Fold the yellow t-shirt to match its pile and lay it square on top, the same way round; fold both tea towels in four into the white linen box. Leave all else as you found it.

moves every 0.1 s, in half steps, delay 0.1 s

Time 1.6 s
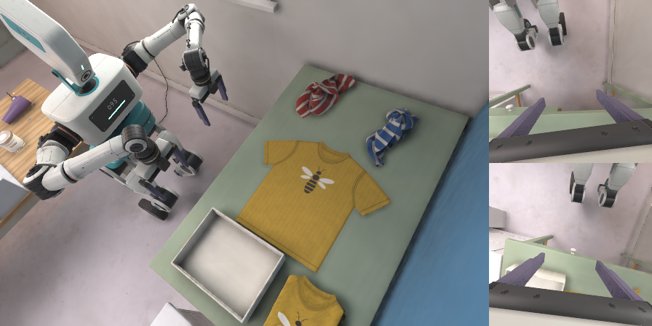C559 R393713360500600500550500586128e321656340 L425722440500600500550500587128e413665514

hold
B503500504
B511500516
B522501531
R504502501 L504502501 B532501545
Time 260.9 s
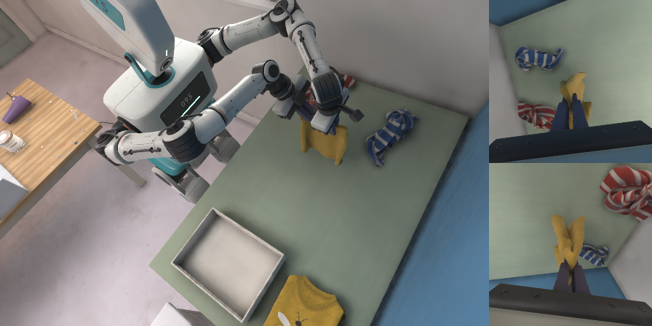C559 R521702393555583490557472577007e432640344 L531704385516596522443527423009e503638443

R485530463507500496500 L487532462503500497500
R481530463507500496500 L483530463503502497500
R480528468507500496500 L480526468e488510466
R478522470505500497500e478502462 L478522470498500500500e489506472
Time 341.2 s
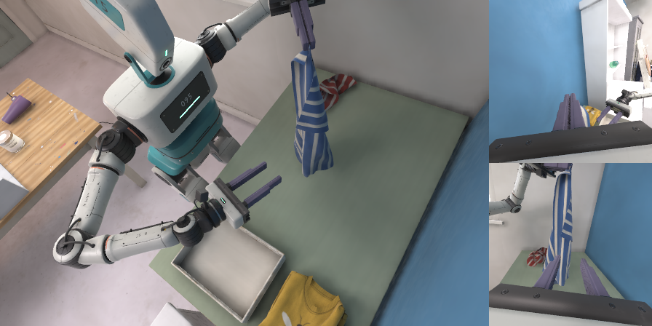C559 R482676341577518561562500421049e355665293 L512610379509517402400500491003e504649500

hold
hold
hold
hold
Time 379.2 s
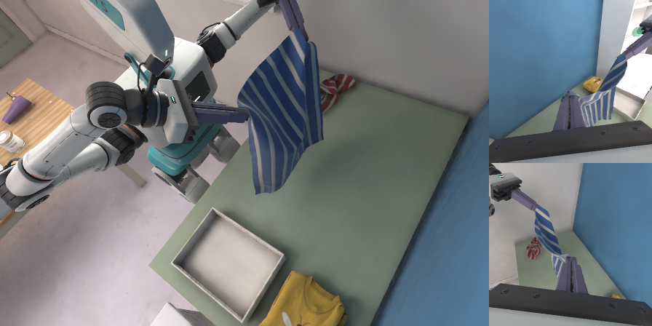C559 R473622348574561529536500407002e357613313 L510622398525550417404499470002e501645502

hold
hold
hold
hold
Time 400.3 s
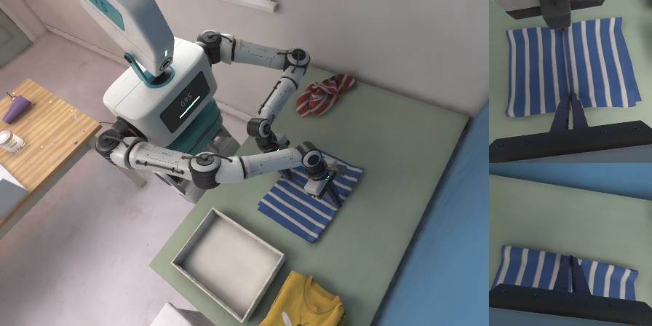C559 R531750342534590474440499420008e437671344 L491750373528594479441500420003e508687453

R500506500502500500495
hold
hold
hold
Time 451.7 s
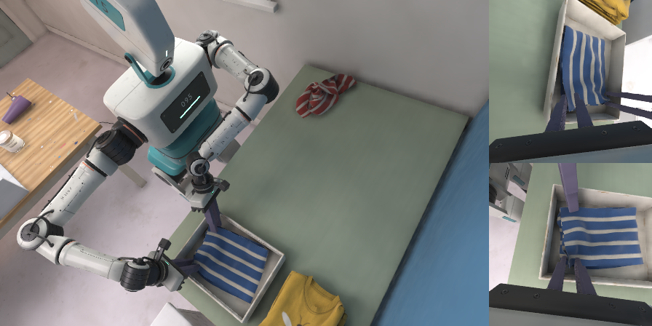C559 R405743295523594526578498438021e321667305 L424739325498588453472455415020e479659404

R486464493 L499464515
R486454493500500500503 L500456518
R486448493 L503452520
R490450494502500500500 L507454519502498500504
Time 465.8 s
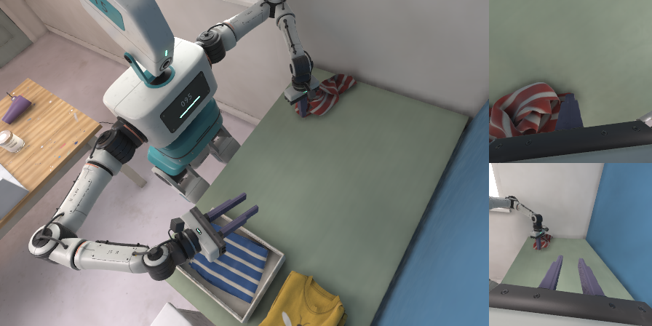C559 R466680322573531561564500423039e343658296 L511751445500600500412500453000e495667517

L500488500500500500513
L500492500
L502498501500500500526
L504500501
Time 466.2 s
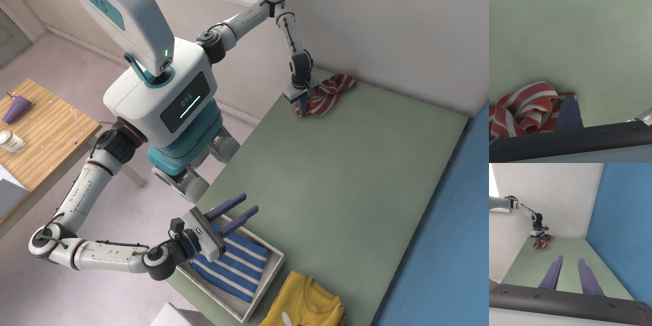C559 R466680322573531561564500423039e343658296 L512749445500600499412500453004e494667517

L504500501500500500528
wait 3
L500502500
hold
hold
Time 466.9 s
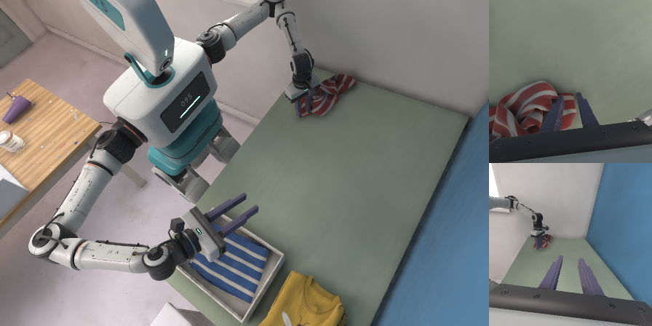C559 R466680322573531561564500423039e343658296 L512750445500600499412500453032e494667517

hold
L503500503
L508500506
L513500509500502500500
L515500511
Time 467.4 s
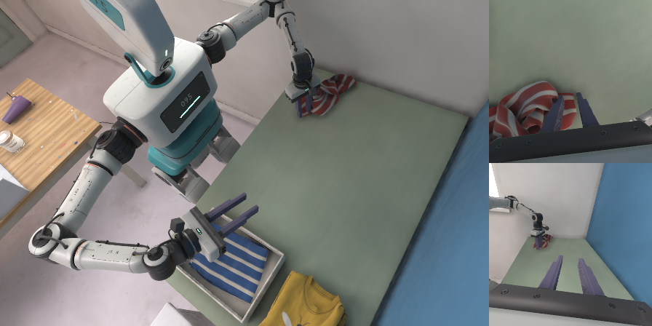C559 R466680322573531561564500423039e343658296 L513750446500600499412500453032e494667518

L514500509500502500500
L512500505500504500500
L507502504
L503504503
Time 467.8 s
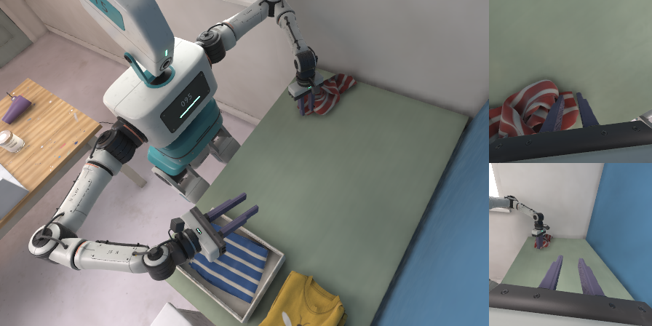C559 R466680322573531561564500423039e343658296 L516750448500600499411500455032e493667518

L500508502
L500510500
L500510498
L500508498
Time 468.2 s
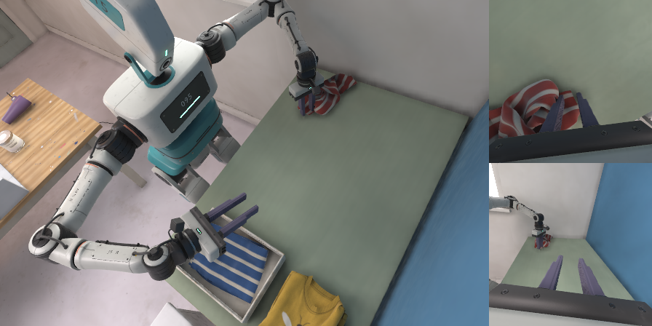C559 R466680322573531561564500423039e343658296 L516751448500600499411500455032e493667518

L500506500
hold
L500506500500502502500
hold
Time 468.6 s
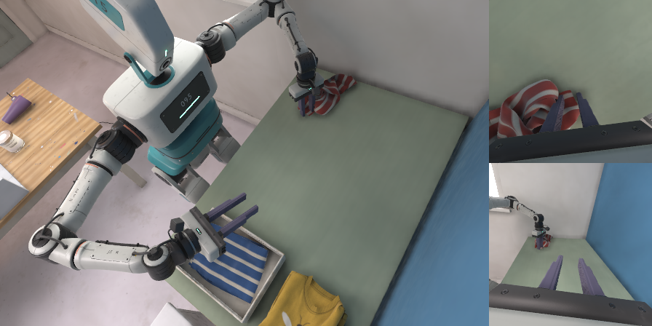C559 R466680322573531561564500423039e343658296 L516752448500600500410500455032e494667518

hold
L500500500498498500500
L500494500498496500500
L500488502500492500500
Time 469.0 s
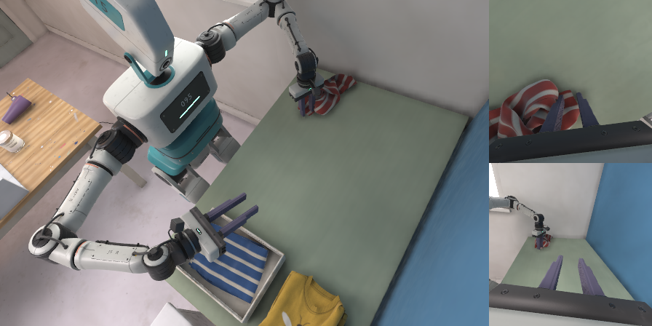C559 R466680322573531561564500423039e343659296 L516751448500600500411500454032e494667518

L501486504500490500503
L504490509500488500500
L508496517500486500504
L511500518500484500500
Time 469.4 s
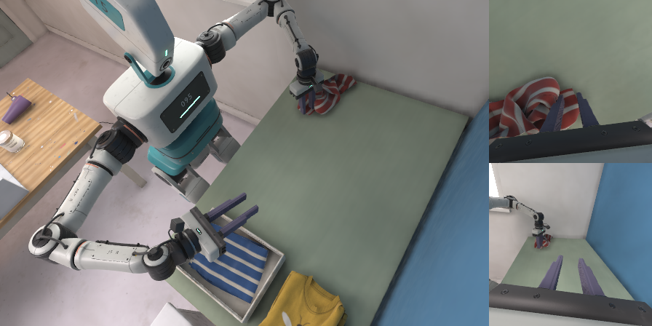C559 R466680322573531561564500423039e343658296 L517749450500600500416500446036e492667520

L510502514500486500500
L506506509500492500500
L503512503
L500516502
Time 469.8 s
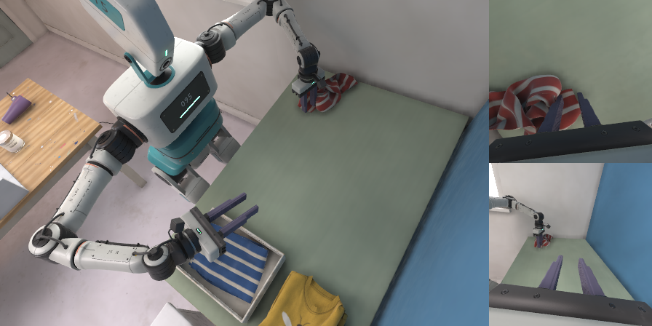C559 R466680322573531561564500423039e343658296 L519750453500600500420500440036e491667521

L500514500
L500508500
hold
hold
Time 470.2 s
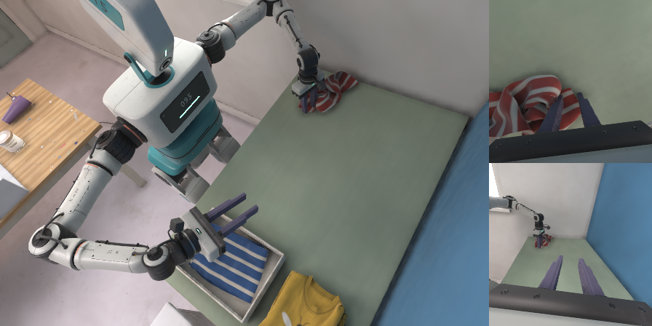C559 R466680322573531561564500423039e343658296 L519752453500600500420500440036e491667521

hold
hold
hold
L500498500498498500500
L500492498498494500500
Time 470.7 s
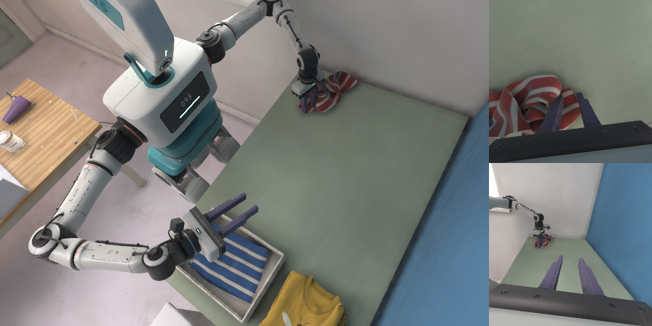C559 R466680322573531561564500423039e343658296 L519752453500600500420501440036e491667521

L498484499500488500500
L497480497500482500500
L497486497500476500500
L497494497500472500500
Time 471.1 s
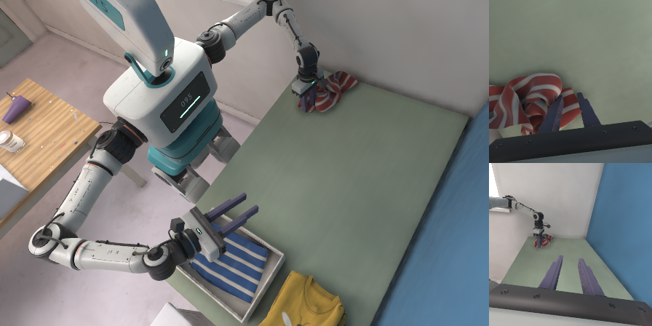C559 R466680322573531561564500423039e343658296 L518748452501600500427500432036e491667521

L498496499500470502500
L498496499500468502500
L496498499500468500500
L496498499500468500500
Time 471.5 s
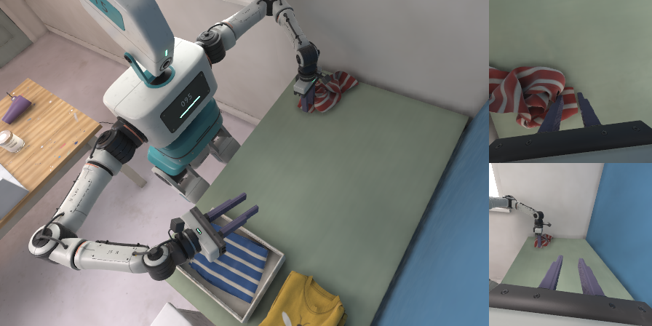C559 R466680322573531561564500423039e343658296 L518747452500600500445500416036e491667521

L498498499500468500500
L498500499500468500500
L498500499500468500500
L500500498500468500500
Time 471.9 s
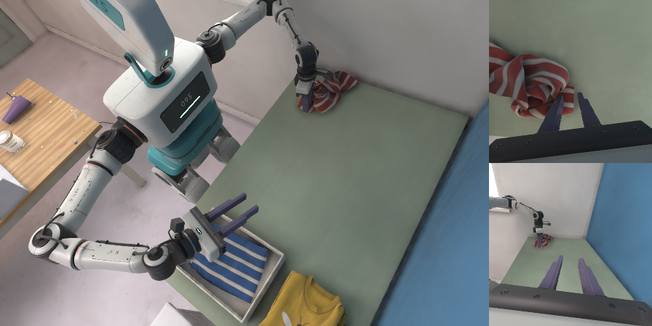C559 R466680322573531561564500423039e343658296 L517747451500600500468500405036e491667521

L500500500500470500500
L500500502500470500500
L500500502500468500500
L502502500500468500500
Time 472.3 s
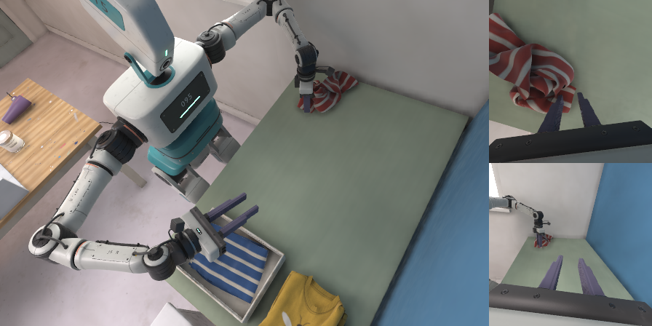C559 R466680322573531561564500423039e343658296 L517747452500600500492500400036e491667521

L502502500500468500500
L502502501500468500500
L503502503500470500500
L503502503500470500500
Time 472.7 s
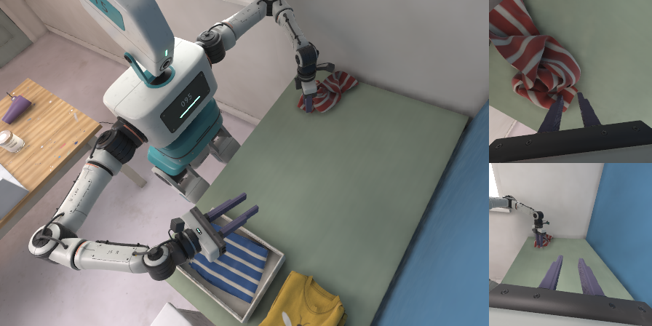C559 R466680322573531561564500423039e343658296 L517747452500600500517500401036e491667521

L503504503500468500500
L505504503500468500500
L505504503500468500500
L505504503500470500500e502494500
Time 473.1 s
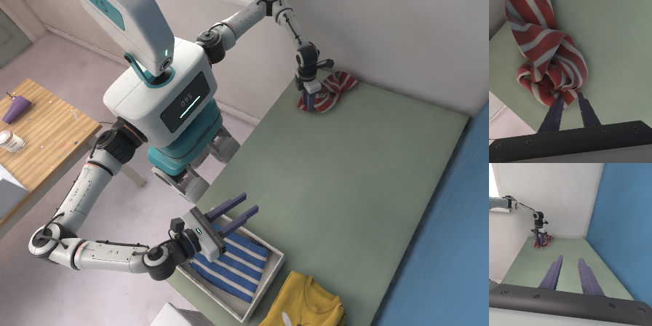C559 R466680322573531561564500423039e343658296 L518748452500600500540500408036e491667521

L505504503500476500500
L504504501500484500500
L500502502500490500500
L500500500
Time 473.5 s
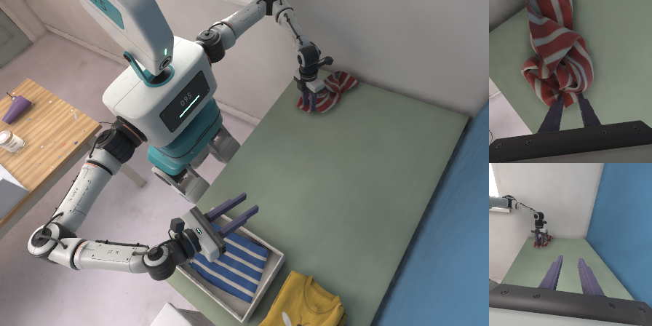C559 R466680322573531561564500423039e343658296 L519749453500600500555500416036e491667521

hold
hold
L496500501
L493502504
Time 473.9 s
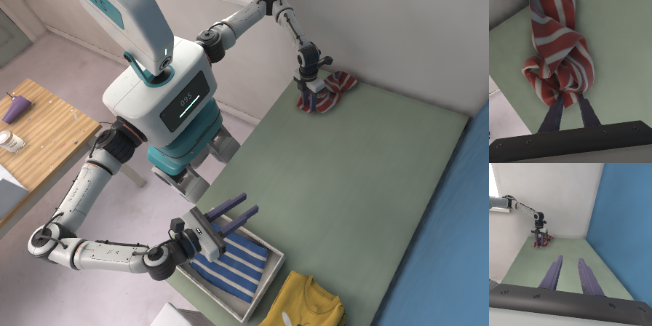C559 R466680322573531561564500423039e343658296 L519749453500600500555500417036e491667521

L493504504
L493506504
L495510503
L498512500
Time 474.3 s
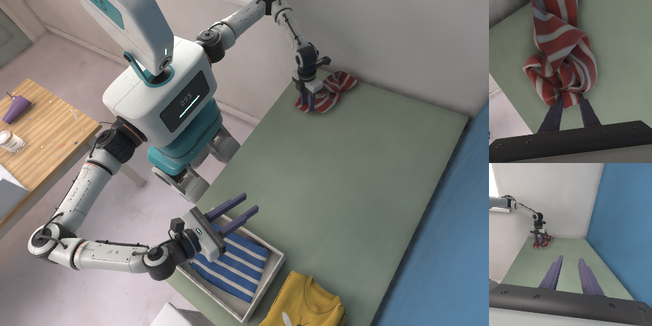C559 R466680322573531561564500423039e343658296 L517750454500600500555500417036e490667522

L500510500
L500508500
L500506500
hold
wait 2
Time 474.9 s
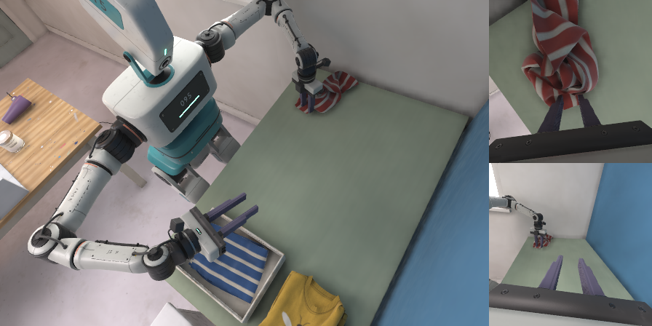C559 R466680322573531561564500423039e343658296 L517751454500600500555500417036e490667522

L500504500493500496500
L500502500487500491500
L500502500486500491500
L500502500488500493495
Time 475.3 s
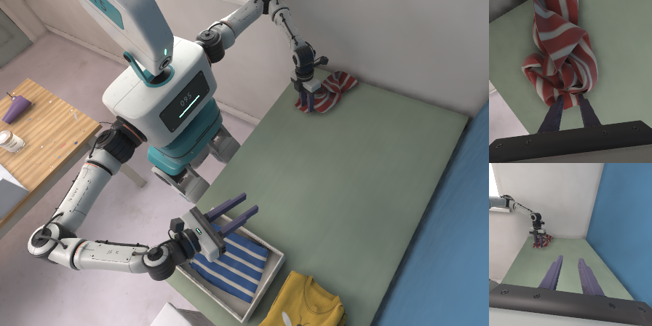C559 R466680322573531561564500423039e343658296 L517751454505600493555492417036e486667526

L499504502492500494500
L497506503495500497490
L497506505e491506506
L497508505e493506506
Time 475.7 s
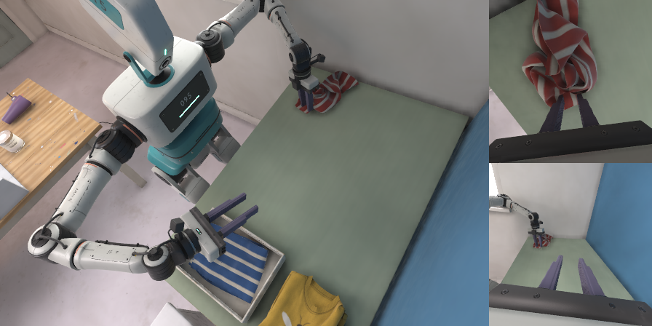C559 R466680322573531561564500423039e343658296 L517751454507599490555488417026e483667528

L499506502e497502503
L499506502500500502500e502500500
L499508502507500504500
L499510502512500507500
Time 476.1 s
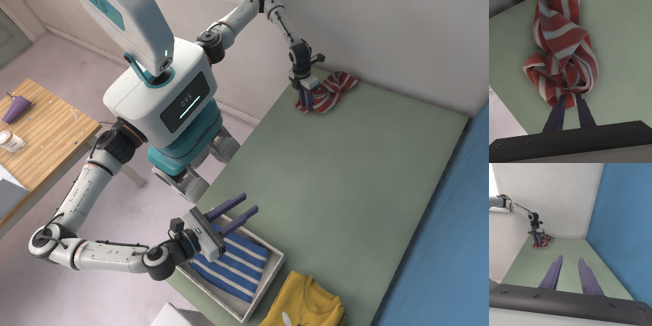C559 R466680322573531561564500423039e343659296 L517751454506599492555490417026e484667527

L499510502514500509500
L499510502513500509500
hold
hold
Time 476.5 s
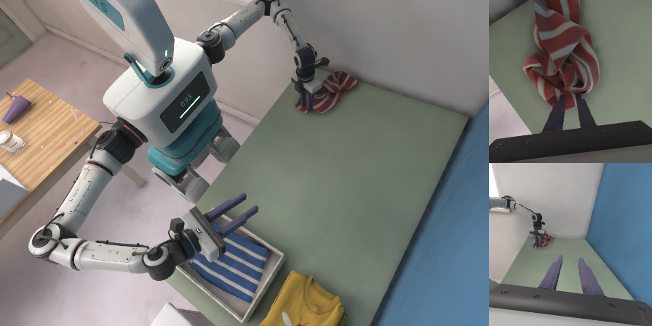C559 R466680322573531561564500423039e343659296 L517751454500600500555500417026e489668523

hold
L499506502500500500496
hold
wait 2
L500506502500500500500
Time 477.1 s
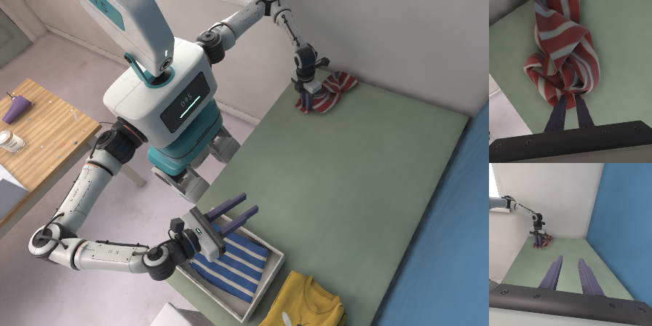C559 R466680322573531561564500423039e343659296 L517751455500600500555500417022e489668523

hold
L500506502500500500494
hold
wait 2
L500506500500500500495
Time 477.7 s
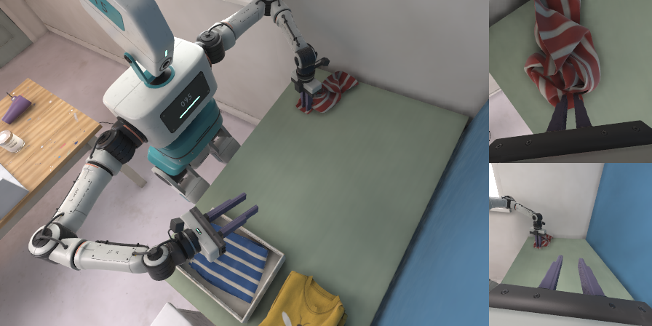C559 R466680322573531561564500423039e343659296 L516752455500600500555500417016e489668523

hold
hold
hold
L502506500498500500497
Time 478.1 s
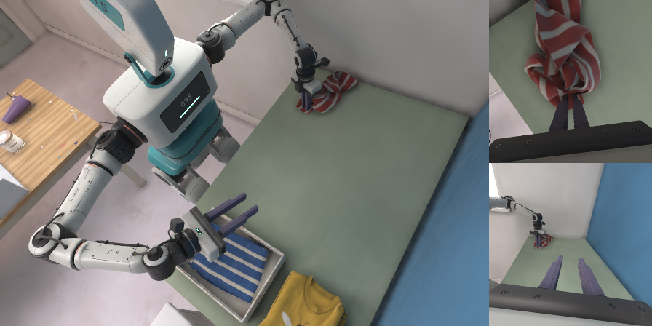C559 R466680322573531561564500423039e343659296 L516752455500600501555500417011e489668523

L502506500498500500504
hold
L502506500500500498490
hold
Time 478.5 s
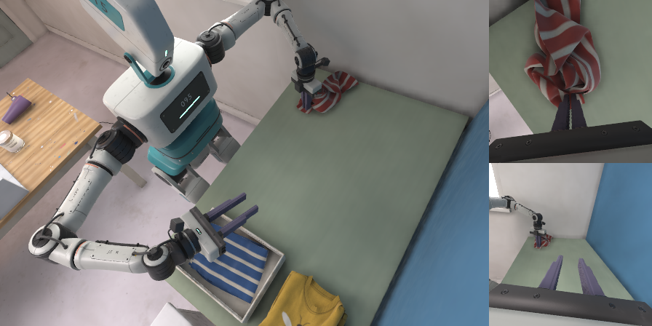C559 R466680322573531561564500423039e343659296 L517752455500600500555500417000e489668523

L500506500500500500500
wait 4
L500496500
L500486500
L502478500
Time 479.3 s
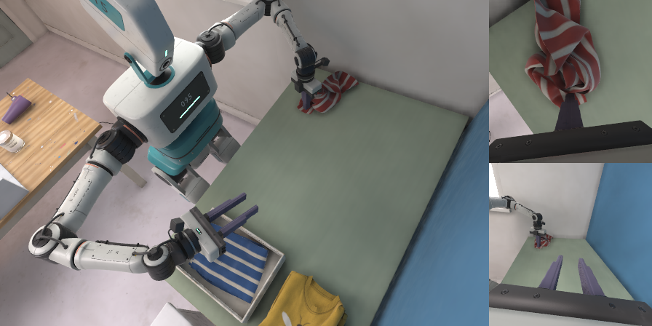C559 R466680322573531561564500423039e343659296 L516751455500600500555500417000e489668523

L500474500500500500523
L498478500
L497486503502500501540
L497492503502500501540
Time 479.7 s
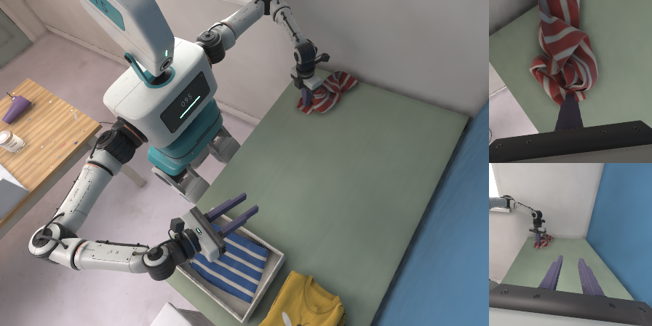C559 R466680322573531561564500423039e343659296 L516746455500600500555500417017e488667523

L498496500
L498502500
L498506500
hold
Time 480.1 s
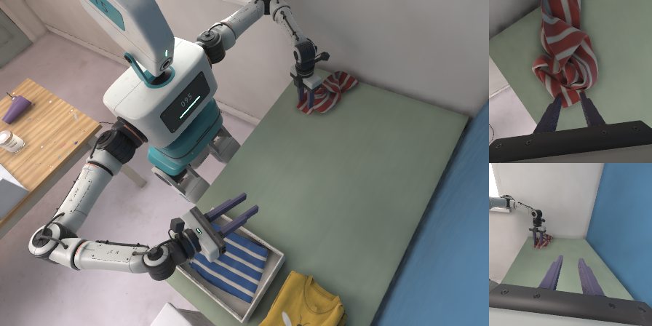C559 R466680322573531561564500423039e343659296 L516745455500600501555501417046e488667524

hold
hold
L500510500
L500520498
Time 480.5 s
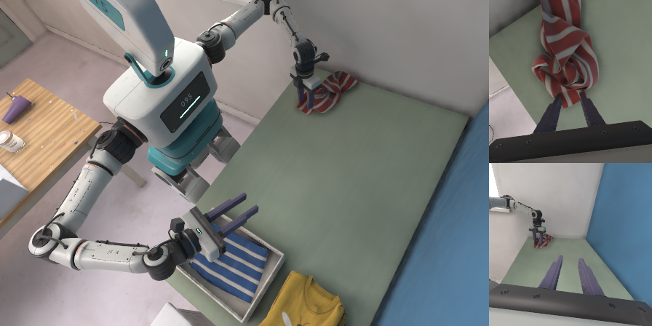C559 R466680322573531561564500423039e343659296 L516747455500600501555501417046e489667523

L500522500
L500518500
L500514500
L500514500
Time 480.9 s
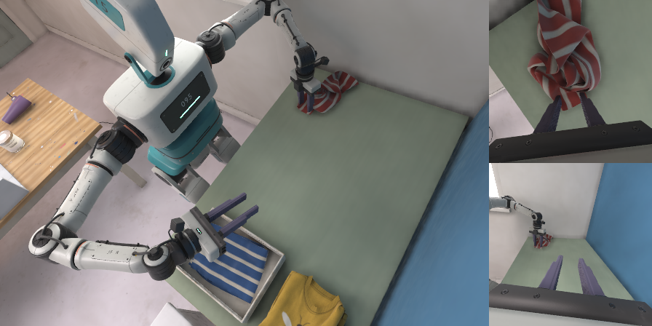C559 R466680322573531561564500423039e343659296 L516751455500600501555501417046e489668523

L500512500
L500510498
hold
hold
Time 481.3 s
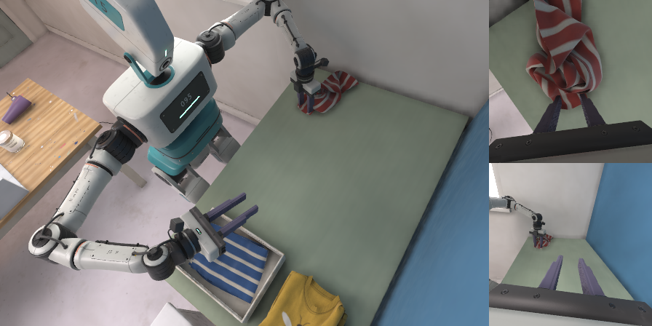C559 R466680322573531561564500423039e343658296 L516752455500600501555501417046e489668522

hold
hold
hold
hold
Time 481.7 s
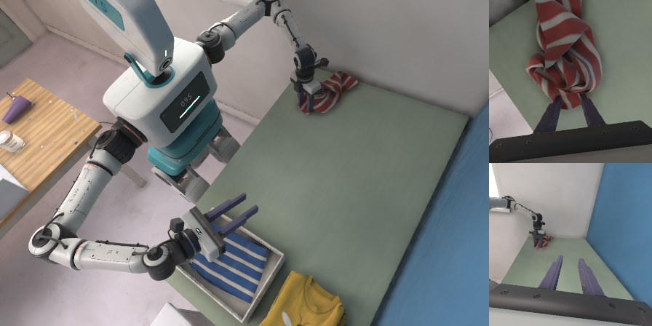C559 R466680322573531561564500423039e343659296 L516752455500600502555501417046e489668522

hold
L500510500500500500493
hold
hold
L500510500500500500504
hold
hold
L500510500500500500493
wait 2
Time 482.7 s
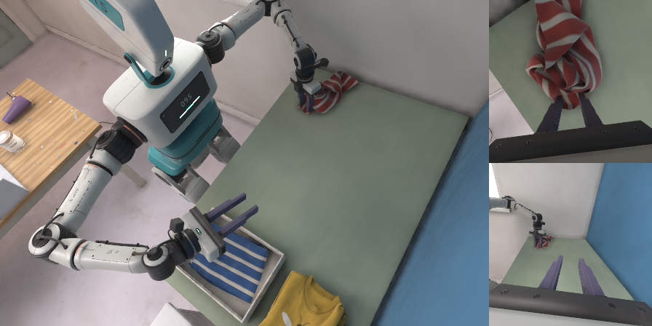C559 R466680322573531561564500423039e343659296 L516752455500600502555501417040e490668522

hold
hold
hold
L500510500500500500493
hold
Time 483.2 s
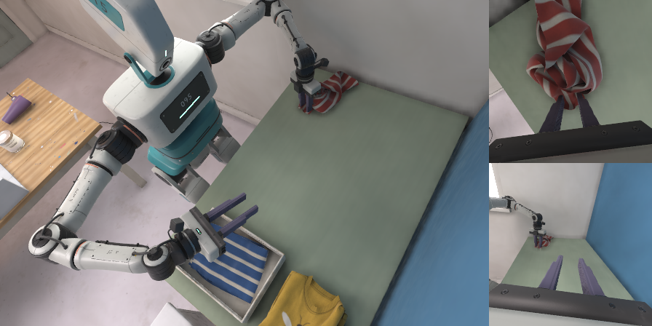C559 R466680322573531561564500423039e343659296 L516752455500600502555502417026e490668522

hold
hold
L500510500498500500493
hold
L500510500500500500500
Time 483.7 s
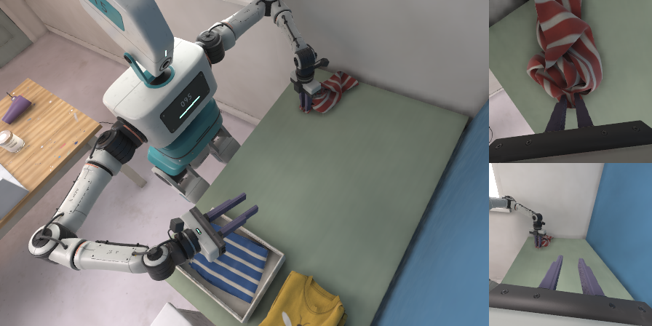C559 R466680322573531561564500423039e343659296 L516752455499600501555501417020e489668523

hold
L500510500500500500493
hold
hold
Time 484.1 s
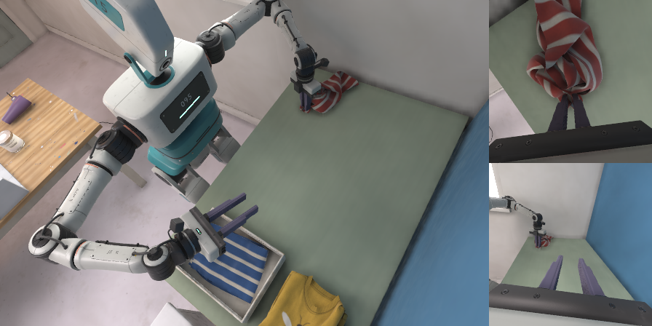C559 R466680322573531561564500423039e343659296 L516752455499600501555502417014e490668522

hold
L500510500500500500495
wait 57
L500508500
L500504500
L500502500
L500500500500500500495
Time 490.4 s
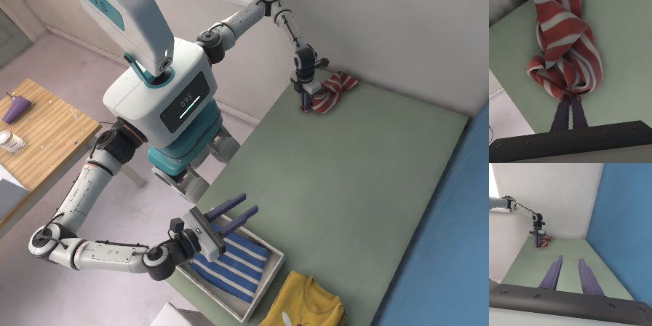C559 R466680322573531561564500423039e343659296 L515751455499600502555502417008e490668522

L500496500
L500492500
L500484498
L499476496498500499500
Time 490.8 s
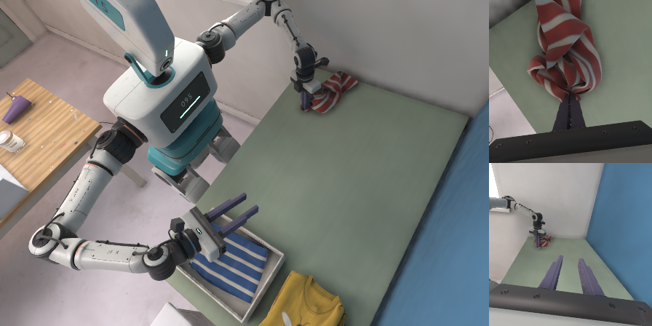C559 R466680322573531561564500423039e343659296 L515749455499600501555502417003e489668523

L498464492
L497454488498500499500
L497450486494498499500
L498450484488496503500
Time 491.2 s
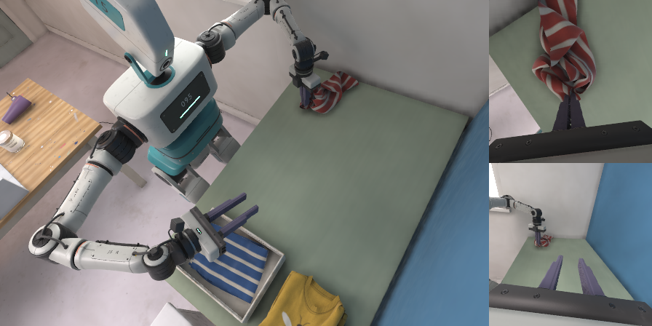C559 R466680322573531561564500423039e343659296 L515740452501600498556498417003e488667524

L500450482484496504500
L499452480484496504500
L501450477486494503500
L502450475486494503500
